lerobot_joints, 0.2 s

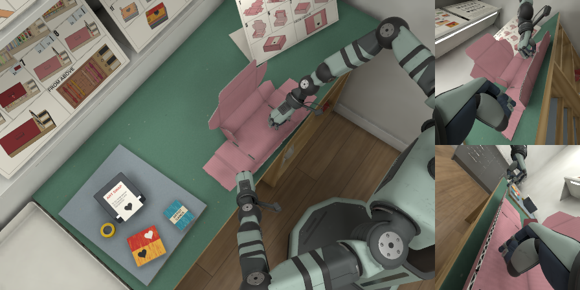R joints 95 30 42 91 -3 -10 -96, 504 -58 820, 6 17 -98, 31 93 18, 0, tips 17 37 67, 15 38 104, 5 36 63, -8 33 56. L joints 106 62 31 117 -11 6 -92, 457 180 867, 16 -30 -94, -73 61 -32, 0, tips 18 -37 68, 14 -40 105, 5 -36 62, -8 -34 55. Torso joints 749. Base. Camera 238 537 2119, 28 -29 -92, -78 -62 -4
{"right_j1.pos": 94.8, "right_j2.pos": 30.2, "right_j3.pos": 42.2, "right_j4.pos": 91.4, "right_j5.pos": -2.7, "right_j6.pos": -9.9, "right_j7.pos": -95.6, "right_grip.pos": 0, "right_thumb_x.pos": 17.3, "right_thumb_y.pos": 36.8, "right_thumb_z.pos": 67.5, "right_index_x.pos": 14.8, "right_index_y.pos": 38.5, "right_index_z.pos": 104.1, "right_middle_x.pos": 4.8, "right_middle_y.pos": 36.5, "right_middle_z.pos": 63.0, "right_ring_x.pos": -8.4, "right_ring_y.pos": 33.5, "right_ring_z.pos": 56.0, "left_j1.pos": 105.9, "left_j2.pos": 62.1, "left_j3.pos": 30.8, "left_j4.pos": 117.2, "left_j5.pos": -10.6, "left_j6.pos": 6.2, "left_j7.pos": -92.2, "left_grip.pos": 0, "left_thumb_x.pos": 17.7, "left_thumb_y.pos": -36.9, "left_thumb_z.pos": 67.6, "left_index_x.pos": 14.4, "left_index_y.pos": -40.2, "left_index_z.pos": 104.6, "left_middle_x.pos": 4.9, "left_middle_y.pos": -36.3, "left_middle_z.pos": 62.2, "left_ring_x.pos": -8.2, "left_ring_y.pos": -34.0, "left_ring_z.pos": 55.4, "t1.pos": 748.8, "forward.pos": 0.0, "left.pos": 0.0, "turn_left.pos": 0.0}

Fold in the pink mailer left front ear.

{"right_j1.pos": 93.3, "right_j2.pos": 30.0, "right_j3.pos": 41.9, "right_j4.pos": 91.4, "right_j5.pos": -3.6, "right_j6.pos": -8.4, "right_j7.pos": -96.0, "right_grip.pos": 0, "right_thumb_x.pos": 17.3, "right_thumb_y.pos": 36.9, "right_thumb_z.pos": 67.1, "right_index_x.pos": 14.9, "right_index_y.pos": 39.4, "right_index_z.pos": 104.4, "right_middle_x.pos": 4.8, "right_middle_y.pos": 36.5, "right_middle_z.pos": 62.9, "right_ring_x.pos": -8.5, "right_ring_y.pos": 33.1, "right_ring_z.pos": 56.4, "left_j1.pos": 98.5, "left_j2.pos": 63.0, "left_j3.pos": 29.9, "left_j4.pos": 120.7, "left_j5.pos": -20.1, "left_j6.pos": 9.8, "left_j7.pos": -99.2, "left_grip.pos": 0, "left_thumb_x.pos": 17.9, "left_thumb_y.pos": -37.4, "left_thumb_z.pos": 67.5, "left_index_x.pos": 14.3, "left_index_y.pos": -40.2, "left_index_z.pos": 105.0, "left_middle_x.pos": 4.9, "left_middle_y.pos": -36.3, "left_middle_z.pos": 62.1, "left_ring_x.pos": -8.0, "left_ring_y.pos": -33.9, "left_ring_z.pos": 55.9, "t1.pos": 748.9, "forward.pos": -0.1, "left.pos": 0.0, "turn_left.pos": 0.0}
